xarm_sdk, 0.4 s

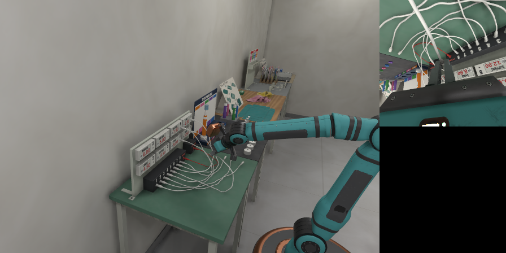R 569 -141 159, 50 -40 -77, 63 78 0, 9. Base. Camera 470 1011 795, 18 -90 -39, -97 -22 5
arm.set_servo_cartesian([568.6, -141.0, 158.6, -179.8, 40.0, 141.4])
arm.set_gripper_position(73)
base.move(0.0, 0.0, 0.0)

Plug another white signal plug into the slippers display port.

arm.set_servo_cartesian([681.7, -130.3, 151.9, -180.2, 47.2, 157.2])
arm.set_gripper_position(0)
base.move(-0.1, 0.0, 0.0)
